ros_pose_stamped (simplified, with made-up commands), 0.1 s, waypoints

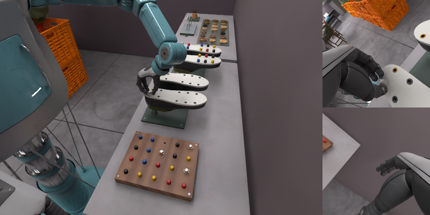R 407 -197 240, 0 0 -100, 100 0 0, 96, tips 15 -12 123, 21 106 124, 4 106 125. L 372 324 125, 0 0 -100, 99 -12 0, 17, tips 15 -31 124, 24 -62 125, 5 -64 125. Base. Camera 627 -218 586, -26 68 -68, 94 34 -1
right_pose: {position: {x: 0.4070, y: -0.1966, z: 0.2396}, orientation: {x: -0.707, y: -0.707, z: 0.000, w: 0.000}}
right_gripper: {position: 0.0960}
right_thumb: {thumb_x: 0.0150, thumb_y: -0.0120, thumb_z: 0.1231}
right_index: {index_x: 0.0212, index_y: 0.1056, index_z: 0.1243}
right_middle: {middle_x: 0.0040, middle_y: 0.1063, middle_z: 0.1253}
left_pose: {position: {x: 0.3717, y: 0.3242, z: 0.1252}, orientation: {x: -0.750, y: -0.662, z: 0.000, w: 0.001}}
left_gripper: {position: 0.0173}
left_thumb: {thumb_x: 0.0149, thumb_y: -0.0306, thumb_z: 0.1239}
left_index: {index_x: 0.0241, index_y: -0.0622, index_z: 0.1249}
left_middle: {middle_x: 0.0055, middle_y: -0.0636, middle_z: 0.1255}
base: {forward: 0.0000, left: 0.0000, turn_left: 0.000}

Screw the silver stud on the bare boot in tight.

right_pose: {position: {x: 0.4072, y: -0.1962, z: 0.2397}, orientation: {x: -0.707, y: -0.707, z: 0.000, w: 0.000}}
left_pose: {position: {x: 0.3714, y: 0.3245, z: 0.1256}, orientation: {x: -0.374, y: -0.928, z: 0.000, w: 0.001}}
left_gripper: {position: 0.0185}
left_thumb: {thumb_x: 0.0149, thumb_y: -0.0295, thumb_z: 0.1239}
left_index: {index_x: 0.0241, index_y: -0.0630, index_z: 0.1259}
left_middle: {middle_x: 0.0064, middle_y: -0.0640, middle_z: 0.1255}
base: {forward: -0.0001, left: 0.0004, turn_left: 0.000}
